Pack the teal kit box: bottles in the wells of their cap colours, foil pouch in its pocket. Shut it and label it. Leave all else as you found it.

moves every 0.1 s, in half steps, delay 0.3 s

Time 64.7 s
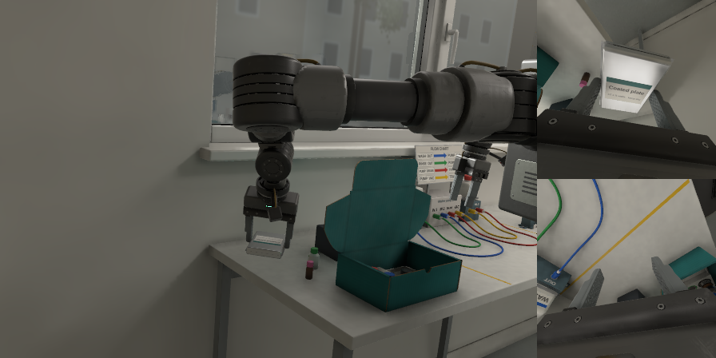C511 R641571581485599498512500401075e707480573 L506586506500592538401495513076e501504421

R542500511500510500500 L519500554500510500500 B498500523
R544500511500510500500e538492501 L518500555500510502500 B498500524
R546500510500510500500e542492502 L521498557500510502500 B498500524
R547500511500510500500 L520498559500510500500 B498500525
R549500510500510500500 L521498560500510500500 B498500525
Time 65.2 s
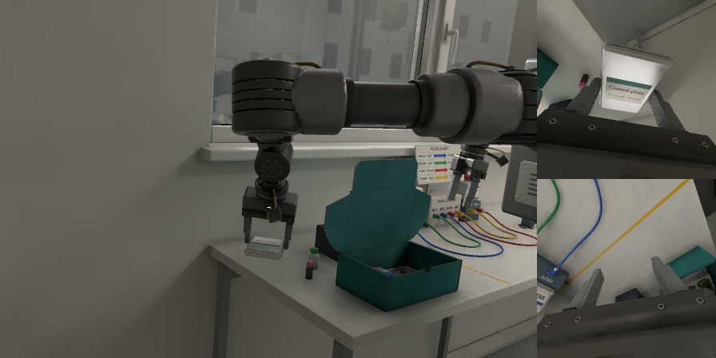C511 R639572580485599498514500401075e706481576 L505586504499593538401495512076e501506419

R549500511500510500500 L522500561500510500500 B498500525
R549500512500510500500 L523500561500510500500e493498558 B498500524
R549498511500510500500 L522498562502510500500 B498500523
R549500512500510500500 L521496560502510500500 B498500523
R549498511500510500500 L522498559500510500500 B498500522
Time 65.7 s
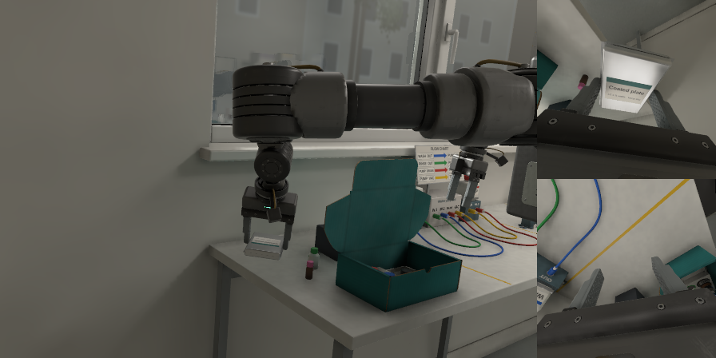C511 R638572580485599498514500401075e706480580 L505586504499593538401494511076e501507418

R547500511498510498500 L520500555500510500500 B498500522
R543500509500510498500e539492500 L520500553500510500500 B499500520
R541500509500510500500 L517500551500510500500 B499500518
R541500510500510500500 L517500549500508500500 B499500516
R539500510500508500500 L519500546500508500500 B498500515
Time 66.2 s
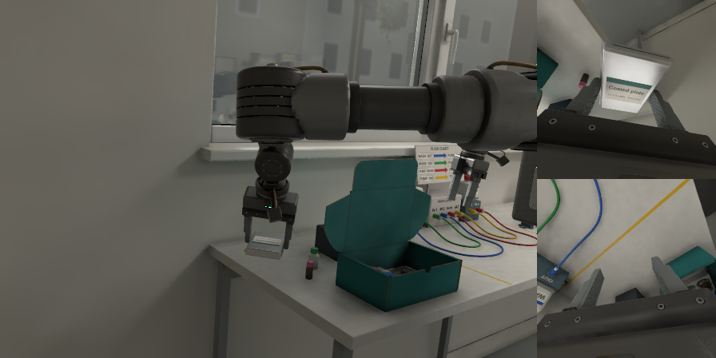C511 R639571581486599498514500401075e706480584 L505586505499592538401494512076e503508419

R535500507500506500500 L518498542500506500500 B499500514
R532500505500506500500 L515498537500506500500 B499500512
R528500504500506500500 L511500532500506500500 B499500510
R524500505500506500500 L510500530500506500500 B499500507
R522500505500504500500 L511498524 B500500505
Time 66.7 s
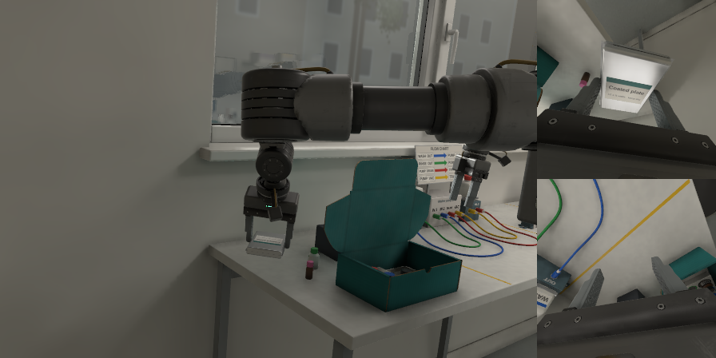C511 R641571581485599498512500401075e708480586 L506586507500593538401495513076e505508421

R518500503500504500500 L509498519502504501500 B500500503
R514500502 L508498515
R510500501500502500500 L505500512500502500500
R508500501 L504500508
R506500500 L503500505500502500500
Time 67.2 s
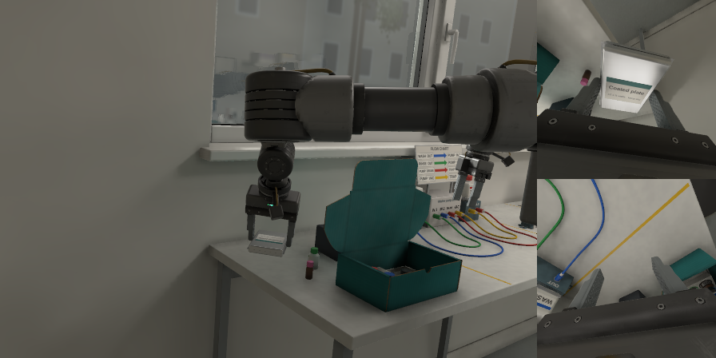C511 R643571581485599499511500401075e710481587 L507586509500592538401494515076e505508423

hold
hold
hold
L506510494493510502500
L516520484486524504500
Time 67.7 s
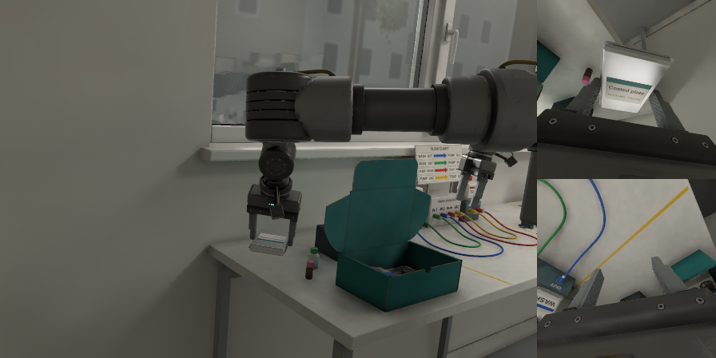C511 R645572581485599499510500400075e712481587 L508586511501592538401494516076e506509425

L534524473479544506500
L548520461477560505500
L565504453481576500500
L575488448487586496500
L580478448492590491500e499476502
